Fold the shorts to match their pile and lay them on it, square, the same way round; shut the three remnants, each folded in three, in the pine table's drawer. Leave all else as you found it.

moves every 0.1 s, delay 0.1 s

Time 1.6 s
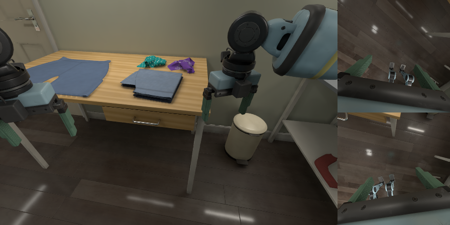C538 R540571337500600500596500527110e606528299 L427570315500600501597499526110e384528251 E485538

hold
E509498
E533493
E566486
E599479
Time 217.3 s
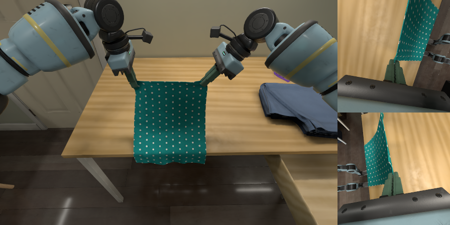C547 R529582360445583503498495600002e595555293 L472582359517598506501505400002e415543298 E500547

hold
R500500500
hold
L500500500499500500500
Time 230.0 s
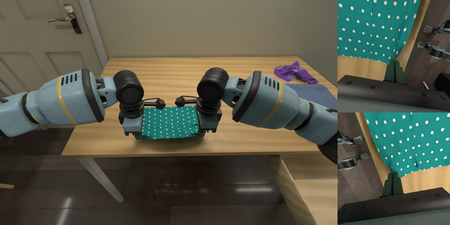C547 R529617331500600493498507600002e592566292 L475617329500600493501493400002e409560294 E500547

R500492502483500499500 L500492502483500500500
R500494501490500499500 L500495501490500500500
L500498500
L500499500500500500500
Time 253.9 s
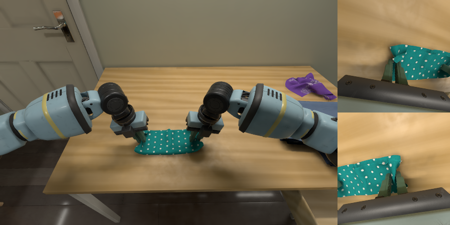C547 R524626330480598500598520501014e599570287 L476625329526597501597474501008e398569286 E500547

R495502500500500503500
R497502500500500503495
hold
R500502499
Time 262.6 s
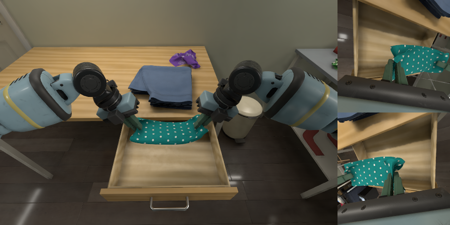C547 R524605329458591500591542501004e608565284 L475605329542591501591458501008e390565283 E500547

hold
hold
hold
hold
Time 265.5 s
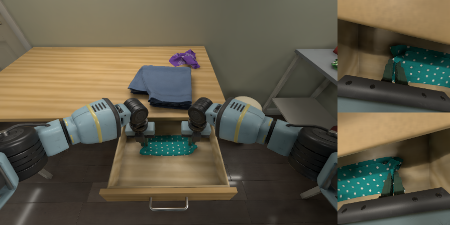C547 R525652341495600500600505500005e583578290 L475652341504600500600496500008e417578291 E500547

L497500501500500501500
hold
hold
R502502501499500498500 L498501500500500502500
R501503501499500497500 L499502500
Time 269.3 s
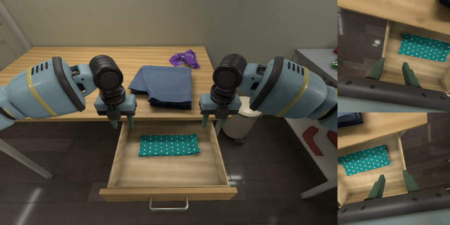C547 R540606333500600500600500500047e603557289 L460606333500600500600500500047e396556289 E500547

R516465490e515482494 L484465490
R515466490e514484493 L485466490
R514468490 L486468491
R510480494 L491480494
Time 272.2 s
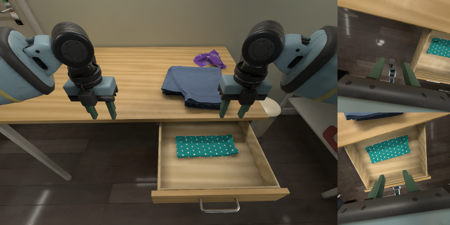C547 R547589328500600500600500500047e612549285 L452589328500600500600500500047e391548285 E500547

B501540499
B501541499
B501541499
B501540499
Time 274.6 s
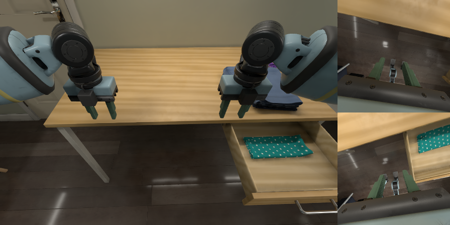C547 R547589328500600500600500500047e611549285 L452589328500600500600500500047e390548286 E500547

hold
B504501501
B512500504
B522500508
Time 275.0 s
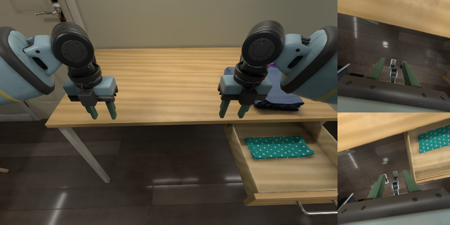C547 R547589328500600500600500500047e610549285 L452589328500600500600500500047e389548286 E500547

B532500513
B541500516
B549499519
B556499521
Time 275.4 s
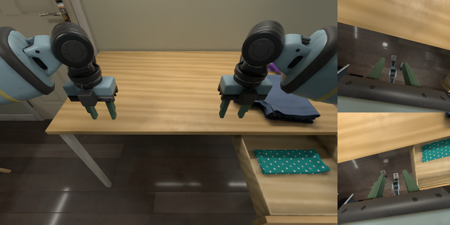C547 R547589328500600500600500500047e611549282 L452589328500600500600500500047e390548284 E500547

B562499523
B565500524
B568500526
B569500527
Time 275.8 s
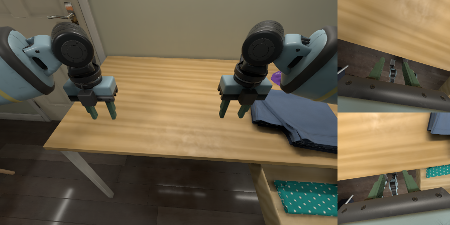C547 R547589328500600500600500500047e611549280 L452589328500600500600500500047e390548283 E500547

B569500526
B567500525
B564500525
B559500523
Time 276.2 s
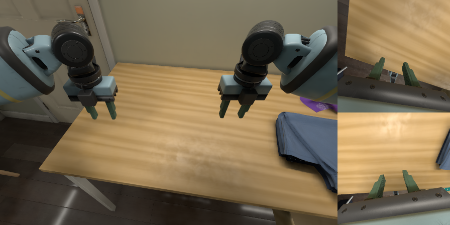C547 R547590328500600500600500500047e611549280 L452589328500600500600500500047e390548283 E500547

B553500520
B546499517
B538499515
B529499511
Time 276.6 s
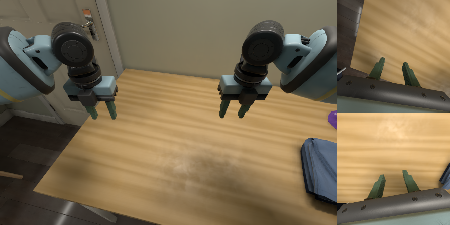C547 R547590328500600500600500500047e611549282 L452590328500600500600500500047e390548283 E500547

B520500508
B510500504
hold
L500499498
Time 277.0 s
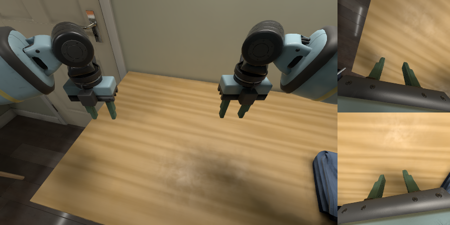C548 R547590328500600500600500500047e610549285 L452590328500600500600500500047e389548285 E500547

hold
hold
hold
hold
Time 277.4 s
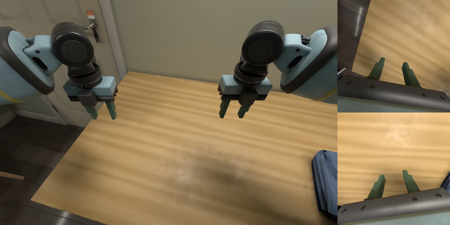C547 R547589328500600500600500500047e610549285 L452589328500600500600500500047e389548285 E500547

hold
E496499
E476496
E445491
E412486
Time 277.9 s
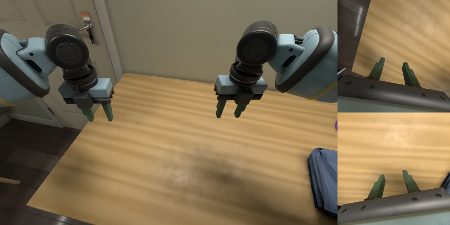C547 R539590331500600500600500508047e605549294 L444590324500600500600500508047e385549276 E495546

E392483
E391483
E411486
E445491
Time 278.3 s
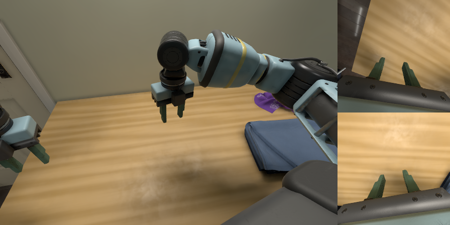C543 R497591338500600500589500546047e572550329 L413591294500600500589500546047e376550227 E472543

hold
hold
hold
hold
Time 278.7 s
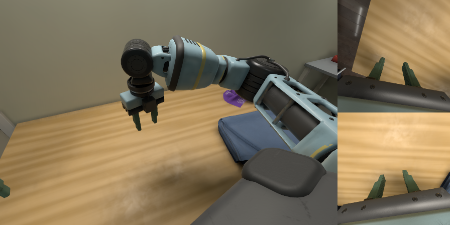C542 R482591336500600500581500558047e558551338 L405591281500600500582500558047e378550210 E465541

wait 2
R514501509500508500500
R528502519501515500500
R535503523501519501500
R534503523501519501500
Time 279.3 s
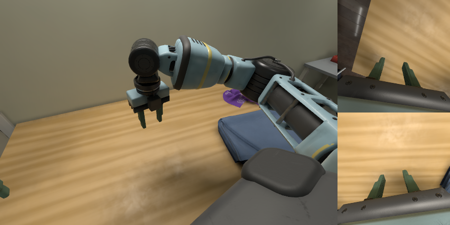C542 R490592341500600501589500546047e568552338 L405591281500600500582500558047e378550210 E465541

R533503523501519500500
R533503523501518500500
R534503522501518500500e531498493
R534503522501519500500e528496493
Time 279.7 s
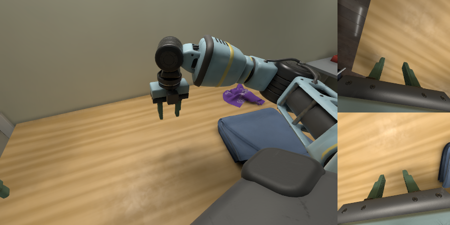C542 R502593350499600502597500523047e578552336 L405591281500600500582500558047e378550210 E465541

R534502523501519500500
R533503522501518501500
R533502522501518501500
R534503522501519500500
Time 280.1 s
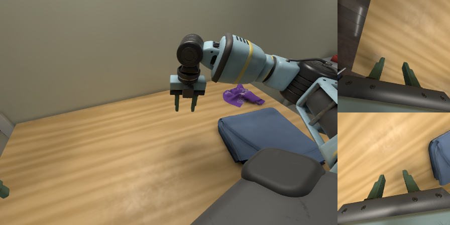C542 R516594359499600503600501495047e589551333 L405591281500600500581500558047e378550210 E465541

R534503522501518500500
R534503522501518500500
R534503523501519500500
R533503523501519501500
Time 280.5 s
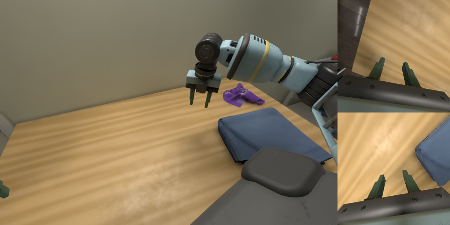C542 R531595369500600505595502468047e598551329 L405591281500600500582500558047e378550210 E465541

R533503522501518501500e514497492
R534503522501518500500e512494493
R534502522501519500500e510495494
R533503522501518500500e508499495
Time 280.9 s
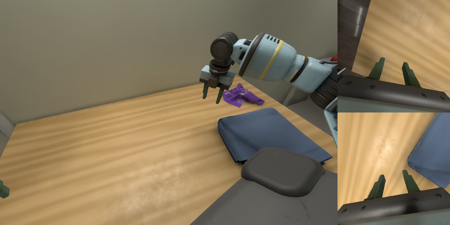C542 R547597380501600506580503440047e605550325 L404591281500600500582500558047e378550210 E465541

R533503522501518500500
R534503523501519500500
R534502522501518501500
R534504522501518501500
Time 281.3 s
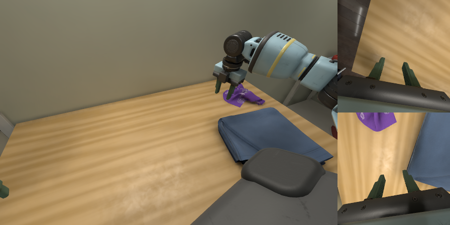C542 R560598388502600506564504423047e606549324 L405591281500600500581500558047e378550210 E465541

R535512521501519500500
R535520520501519500500
R535524520501518500500
R535524520501518500500
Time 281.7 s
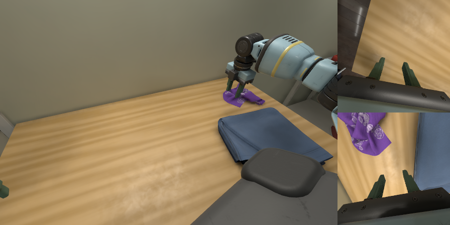C542 R575603397502600507540505408047e606551324 L405591281500600500582500558047e378550210 E465541

R535524520501518500500
R533522519501517500500
R520514512501511500500
hold
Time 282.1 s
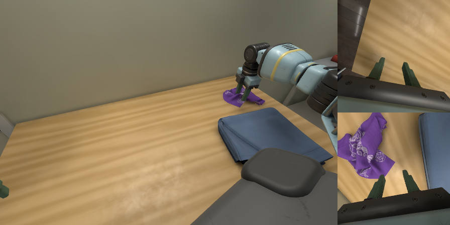C542 R591614406504600507512506401047e601555327 L405591281500600500581500558047e378550210 E465541

hold
hold
R502511500500500500500
R503523500499500501500
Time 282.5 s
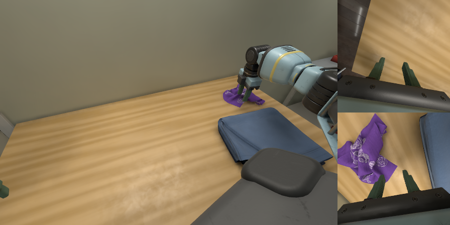C542 R592614407504600507511507401047e601555327 L405591281500600500581500558047e378550210 E465541

R503528500499500502500
R502526500499501503500
R501521500e493505502
R501516500
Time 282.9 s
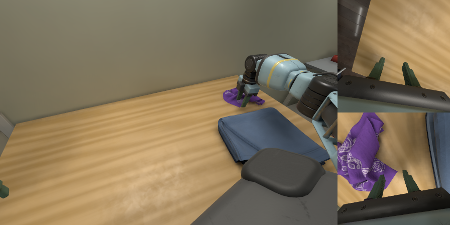C542 R593624407502600506510505401047e598559327 L405591281500600500582500558047e378550210 E465541

R500508500
hold
hold
R500502500
R500503500
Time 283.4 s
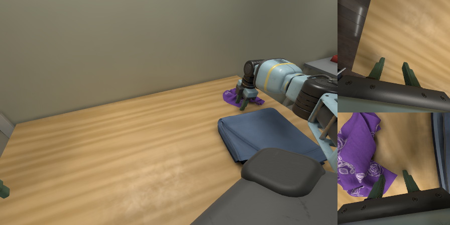C542 R593629407501600506510505401046e597560328 L405592281500600500581500558047e378550210 E465541

hold
hold
R500503500500499500492
hold
hold
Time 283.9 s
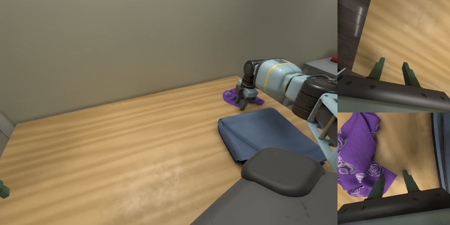C542 R593629407501600505510505401045e597560328 L405592281500600500581500558047e378550210 E465541

hold
R500503502501500499494
hold
R500502503501500500493
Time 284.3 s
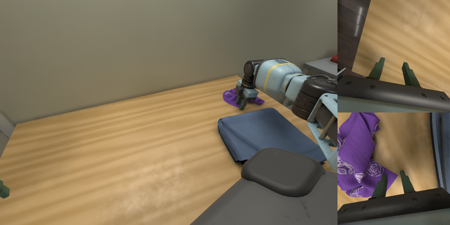C542 R593629407501600505510504401033e597560329 L405591281500600500581500558047e378550210 E465541

hold
R500502502501501500490
R500502502501501500490
R500502500500500500503
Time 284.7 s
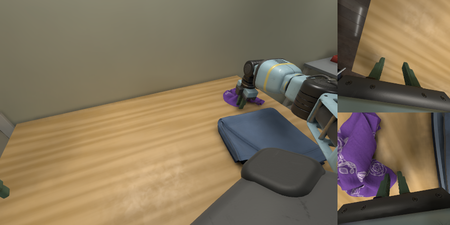C542 R593629407501600505510505401017e597560328 L405591281500600500581500558047e378550210 E465541

hold
hold
R500502500500500499492
hold
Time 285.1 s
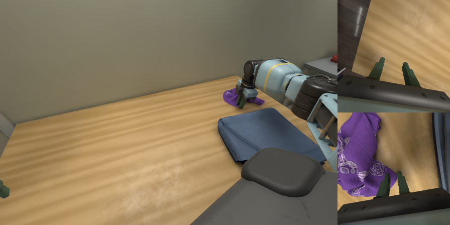C542 R593629407501600505510505401019e597560328 L405591281500600500582500558047e378550210 E465541

hold
hold
R501502499500500500496
hold
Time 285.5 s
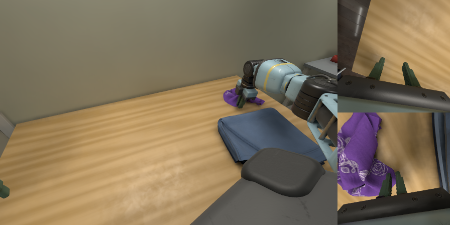C542 R593629407501600506510506401006e597560328 L405591281500600500581500558047e378550210 E465541

hold
hold
R501503500499500500495
hold
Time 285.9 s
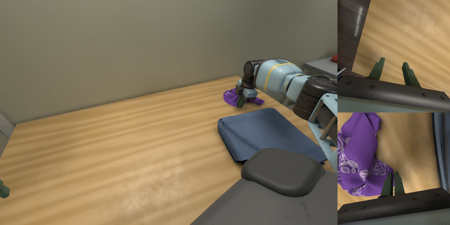C542 R593629407501600506510506401002e597560328 L405591281500600500582500558047e378550210 E465541

hold
hold
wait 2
R499491500501500499500
R498479501503500498500
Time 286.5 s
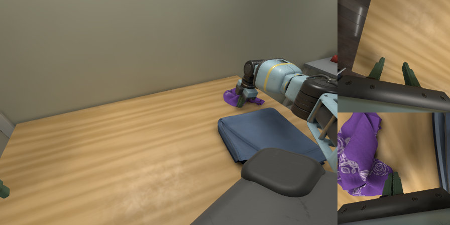C542 R593628407501600506510506401002e598559328 L405592281500600500582500558047e378550210 E465541

R498471502504500499500
R498471502504499499500
R497472502504499499500
R496471502504500499500
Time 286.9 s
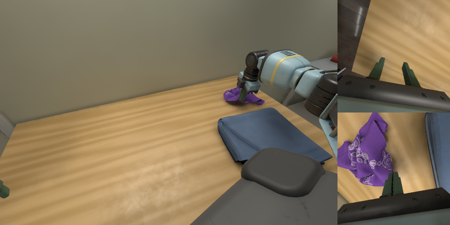C542 R592617408503599512511511401002e602556326 L405591281500600500581500558047e378550210 E465541

R492465501507500499500
R486460500509499498500
R484457499510499498500
R483456500510499499500
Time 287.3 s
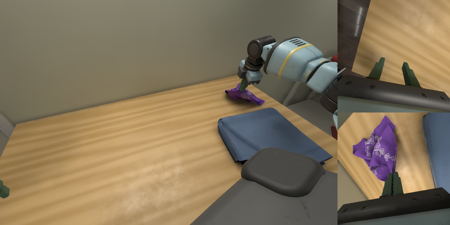C542 R587602408505597522512522403002e608551323 L404591281500600500581500558047e378550210 E465541

R483457500510499499500
R483456500510499499500
R483457500510499498500e503490498
R482457499510499499500
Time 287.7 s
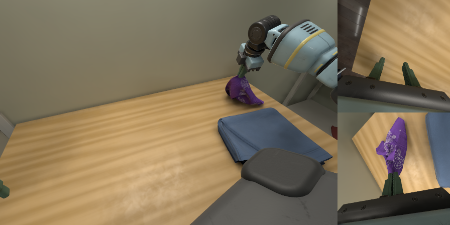C542 R579580408507592539514537408002e611547320 L404591281500600500581500558047e378550210 E465541

R476463494510498501500
R470469489509496502500
R467472487508495503500
R466472486508494504500
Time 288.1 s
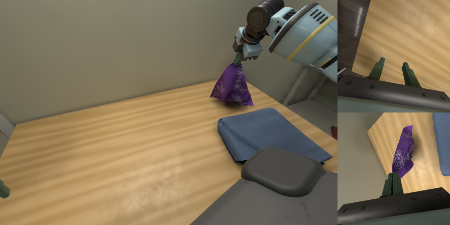C542 R569567405503587550517549414002e612545320 L404592281500600500582500558047e378550210 E465541

R465471486508494504500
R466471486508494503500
R466471486509495503500
R466472486509495503500
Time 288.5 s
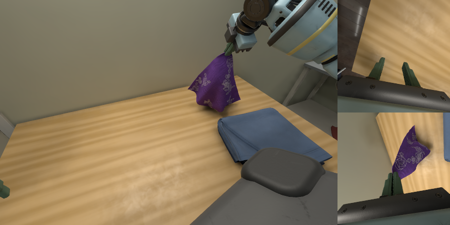C542 R554555399494580560521559422002e611544320 L404592281500600500581500558047e378550210 E465541

R466471486508494504500e493494506
R466471486508494504500e491493507
R466471486509495503500e489494508
R465473485508495503500e486495508
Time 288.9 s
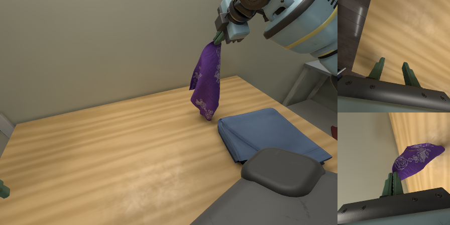C542 R538541392485570570524571434002e606541324 L404592281500600500581500558047e378550210 E465541

R462479482506493503500e486494508
R459488478504493503500e484495509
R457492476504493503500e483495509
R457492476503492503500e481496510
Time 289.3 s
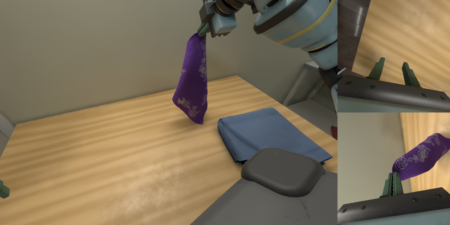C542 R521534383475564573527577442002e599539328 L405591281500600500581500558047e378550210 E465541

R457492476503492503500
R457493476503492503500
R457492476503492503500
R457492475503492503500
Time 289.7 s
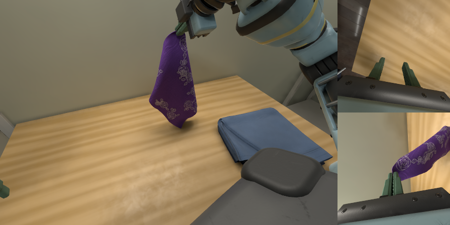C542 R505531374465560572529580448002e592538331 L405591281500600500581500558047e378550210 E465541

R457492475503492503500e474495508
R457492476503492503500e474493507
R458492476503492503500e472493506
R458492475503492503500e469493505
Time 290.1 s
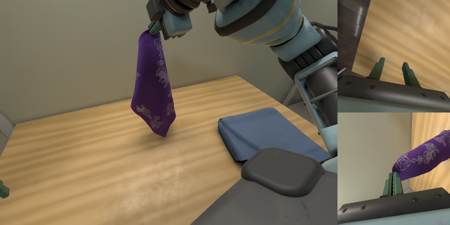C542 R486528363454555570531583454002e580535335 L405591281500600500581500558047e378550210 E465541

R457492475503492503500
R457491475504493504500
R458491475504493504500
R461493477503492503500e470495500
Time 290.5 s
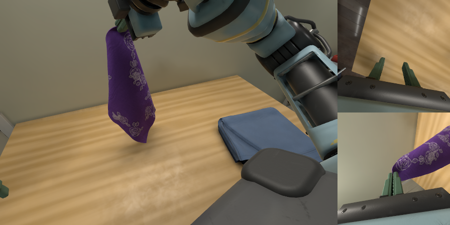C542 R468524352444549567532587462002e566532337 L405591281500600500581500558047e378550210 E465541

R476496486e483494499
R492498495e494496499
R500500500e500500500
hold
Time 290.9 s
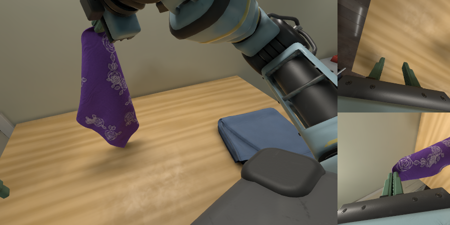C542 R460522347440547564532588465002e558531337 L405591281500600500582500558047e378550210 E465541

hold
hold
E507498
R500500500 E529493
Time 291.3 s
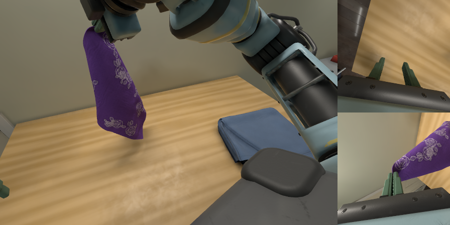C542 R460523347440547564532588465002e558531336 L405591282500600500582500558047e378550210 E465541

E558486
E581480
E585479
E565484
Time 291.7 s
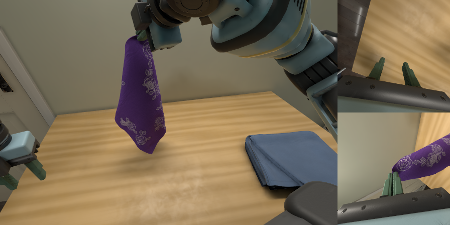C538 R489524353457547577523588459002e581532320 L419593302500600500593500537047e377551239 E478538

hold
hold
hold
hold
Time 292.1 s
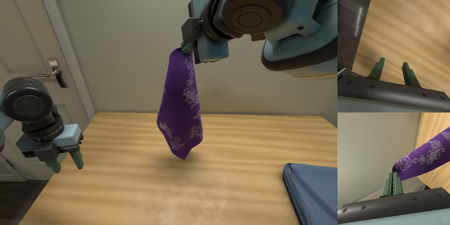C536 R510525353470547583516588455002e596533304 L433593314500600500598500520047e380552260 E488536

hold
hold
hold
hold
